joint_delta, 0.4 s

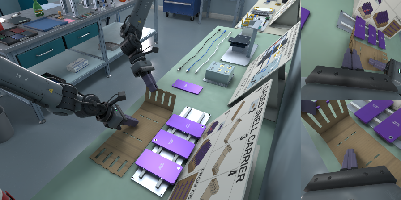R joints 29 29 -102 71 10 -5 -135, 356 -35 21, 37 62 -69, 86 -50 1, 0. L joints 35 34 -124 89 49 -39 -87, 348 123 82, 71 -26 -65, 0 -93 37, 6. Torso joints 693. Base. Camera 732 -474 586, -44 65 -62, 84 54 -3

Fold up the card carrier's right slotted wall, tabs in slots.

R498497498490494498501500 L513440494523543333356494 B500500500
